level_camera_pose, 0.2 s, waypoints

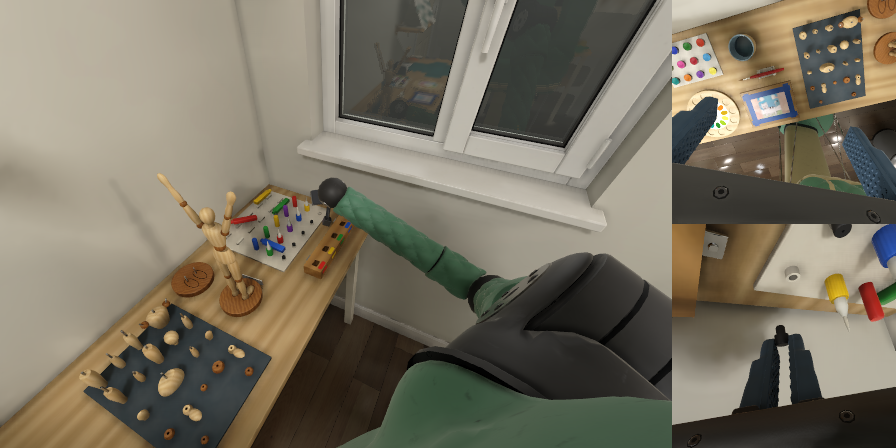R -38 643 804, -15 68 72, -98 0 -20, 10. L -548 101 136, 0 100 0, 80 0 60, 110. Base. Head -37 43. Camera 1512, 0 69 72, 100 0 0
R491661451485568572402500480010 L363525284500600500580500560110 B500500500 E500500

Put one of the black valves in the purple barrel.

R499650450503568573400500504000
